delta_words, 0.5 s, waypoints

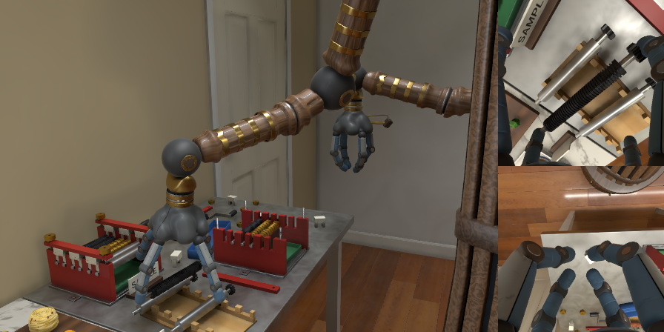R 326 328 1337, 1 100 1, -96 1 -26, 31, tips 0 -25 178, 26 0 179, 0 26 178, -26 0 179. L -180 460 880, -12 99 8, 58 0 82, 195, tips 0 107 179, 122 0 174, 0 -107 180, -125 0 173. Base. Camera 1309, -1 23 97, 100 3 0

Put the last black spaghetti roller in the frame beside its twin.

R right 0 tipaway 0t500500500i500500500m500500500r500500500 L right 38 up 63 away 82 tipnear 1 ccw 2 tipright 2 close 15t500476505i493500503m501536506r506500503
